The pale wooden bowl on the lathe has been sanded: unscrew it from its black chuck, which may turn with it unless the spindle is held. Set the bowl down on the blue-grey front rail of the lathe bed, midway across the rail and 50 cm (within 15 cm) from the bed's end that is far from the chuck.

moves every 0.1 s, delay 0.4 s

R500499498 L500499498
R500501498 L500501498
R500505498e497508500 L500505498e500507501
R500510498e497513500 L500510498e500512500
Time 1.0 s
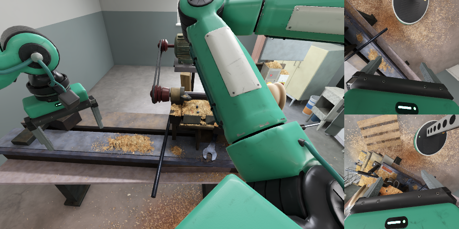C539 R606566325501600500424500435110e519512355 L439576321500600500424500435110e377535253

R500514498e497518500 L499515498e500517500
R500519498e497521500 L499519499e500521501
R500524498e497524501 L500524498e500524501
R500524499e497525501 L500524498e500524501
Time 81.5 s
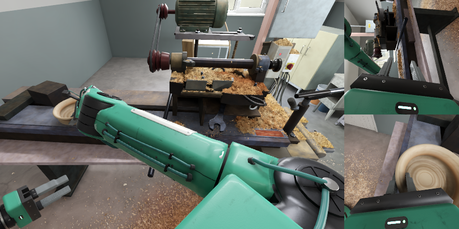C539 R374630397426567497475476594023e461560323 L419620312565521573475597494052e366612180

hold
hold
hold
hold
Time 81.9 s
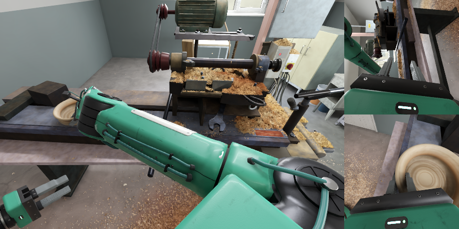C539 R374630397426567497475476594023e461560323 L419620312565521573475597494052e366612181

R501498500500500500527
hold
R502499500
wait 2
Re503501507
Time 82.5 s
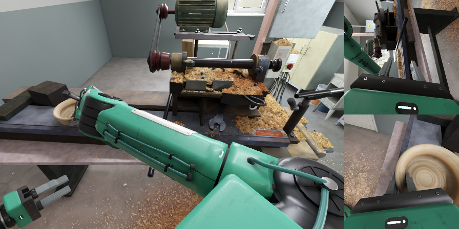C539 R374630397426568497475477594035e461560323 L419620312565521573475597494052e366612181

hold
R503498500e504498507
R508490499e501490501
R516478500e496484492
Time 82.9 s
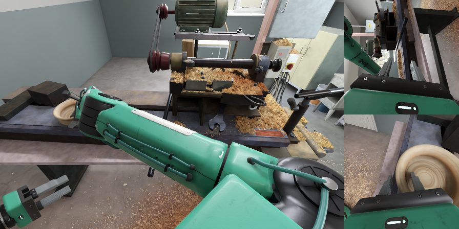C539 R374630397426568497475476594050e461560323 L419620312565521573475597494052e366612181

R522468499e495476488
R526461500e498468489
R527460501500501499500e502463493
R527465502501502497500e505464497
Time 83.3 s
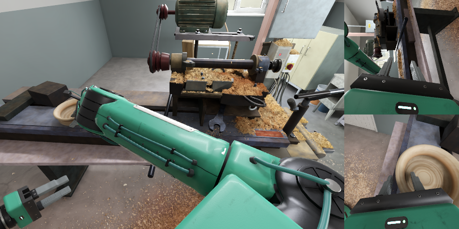C539 R376628397426567497475476594050e461557324 L419621312565521573475597494052e366612180

R530462504502502495500e512456499
R536454505503502494540e518448500
R540449505503502493540e520449497
R542450506503502492540e520456495
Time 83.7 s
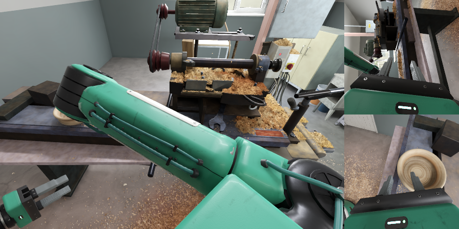C539 R387612397427568499476476594050e460541318 L419620312565521573475597494052e366612181

R543452509503503492524e520462495
R545453511503504492500e519466495
R547454512503504491500e516472495
R548456515503504491500
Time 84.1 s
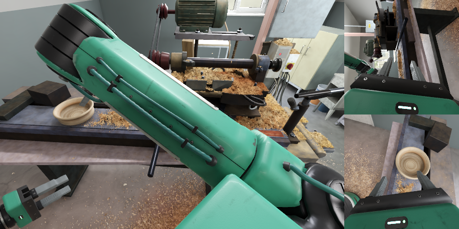C539 R402592400433574505477473594097e466519315 L419620312565521573475597494052e366612181

R550460518503506490500
R552463520503507489500
R554466523503507489500
R555470526504508489500
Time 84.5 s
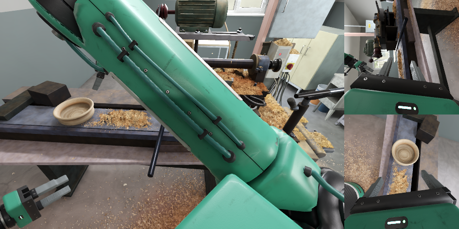C539 R421572405444582512479471593110e475502311 L419620312565521573475597494052e366612181

R557478529504510488500
R557486533503511488500
R556494536503511488500
R556502539503512488500e509514530
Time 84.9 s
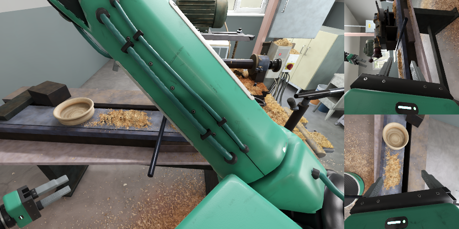C539 R444556414459589522484470594110e479496310 L419620312565521573475597494052e366612181

R553510540503513489500
R549516540504513489500
R540519535503511491500
R530518528502508493500
